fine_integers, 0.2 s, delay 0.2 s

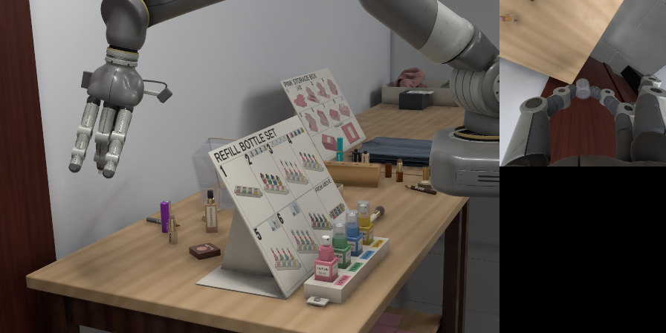R 758 289 253, 21 11 -97, -26 96 5, 19, tips 0 -22 175, 30 108 170, 0 21 177, -30 103 174. Base. Camera 127 1476 543, 27 -93 -24, -96 -27 -3
75768,28916,25298,-3703,28873,1210,1917,0,-2171,17516,3034,10793,17037,0,2075,17734,-3034,10251,17366,0,0,0

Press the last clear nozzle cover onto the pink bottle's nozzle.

67057,32747,27641,-6605,28532,1506,426,0,-204,16726,3034,10865,17007,0,-893,16380,-3034,10843,16922,0,0,1
